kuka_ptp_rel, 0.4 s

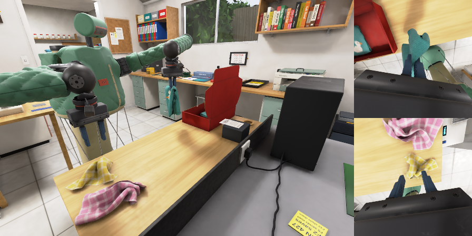R joints 87 88 -80 128 -86 95 -119, 541 -494 183, 0 1 -100, -36 -93 0, 44. L joints 112 31 -100 117 107 -83 35, 626 -4 258, 0 0 -100, -75 -67 0, 8. Torso joints 576. Base. Camera 1002 -839 468, -36 85 -39, 92 38 -2

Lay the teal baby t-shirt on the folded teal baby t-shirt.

R: PTP_REL {A1 -0.01, A2 0.07, A3 -0.01, A4 -0.11, A5 0.04, A6 -0.05, A7 -0.17}
L: PTP_REL {A1 1.78, A2 4.48, A3 -2.07, A4 -1.01, A5 0.92, A6 -0.63, A7 9.30}
L: GRIP(7.0)
SET_base({forward 0.0, left -0.1, turn_left -0.05})
